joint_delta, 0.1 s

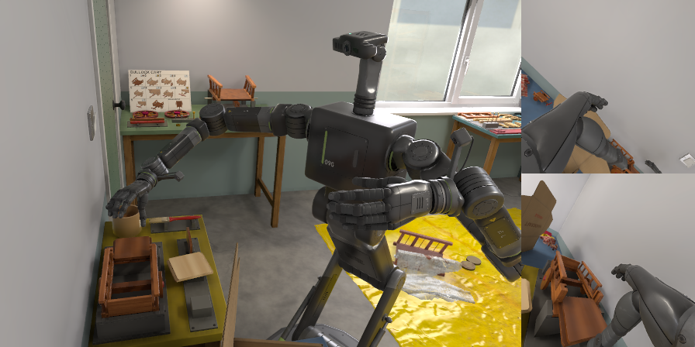R joints 71 68 -94 78 17 23 70, 586 -362 133, 50 41 -77, 70 33 63, 96, tips 15 -24 116, 21 117 117, 4 118 119, -12 118 115, -28 114 95. L joints 47 62 -8 101 100 -52 61, 510 293 470, 24 -95 -19, -97 -23 -8, 96, tips 15 12 123, 21 -106 124, 4 -106 125, -13 -107 122, -28 -104 102. Torso joints 356. Base. Camera 1104 641 789, -66 -63 -41, -71 71 6

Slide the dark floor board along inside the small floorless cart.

R487462509404478635466500t500500500i500500500m500500500r499499501l500501499 B500500500
